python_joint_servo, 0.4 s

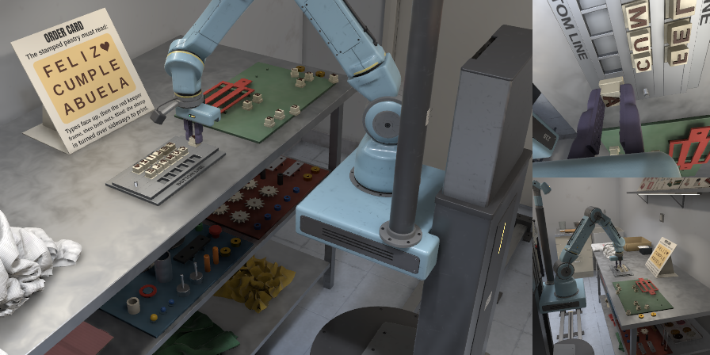R joints -17 30 10 112 -20 44 111, 483 194 923, 1 0 -100, 100 1 1, 17. Torso joints 503. Base. Camera -457 1304 1739, 46 -70 -55, -84 -54 -1
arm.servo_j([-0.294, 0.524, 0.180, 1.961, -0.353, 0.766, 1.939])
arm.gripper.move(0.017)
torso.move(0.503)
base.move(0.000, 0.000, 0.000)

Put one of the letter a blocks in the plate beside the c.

arm.servo_j([-0.292, 0.563, 0.200, 1.966, -0.374, 0.718, 1.994])
arm.gripper.move(0.010)
